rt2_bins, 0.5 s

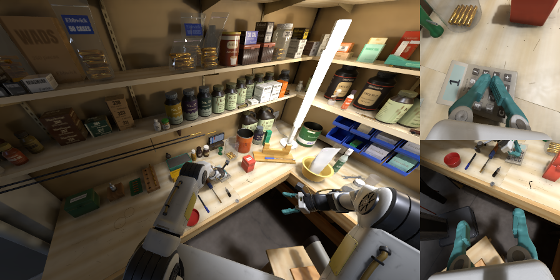R 445 -221 996, 15 72 -68, 99 -11 11, 72. L 675 100 833, 69 -21 -69, -58 -74 -35, 0. Camera 28 21 1629, 76 21 -62, 27 -96 0

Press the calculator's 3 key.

0 128 128 128 128 128 128 0 127 140 135 128 128 128 255
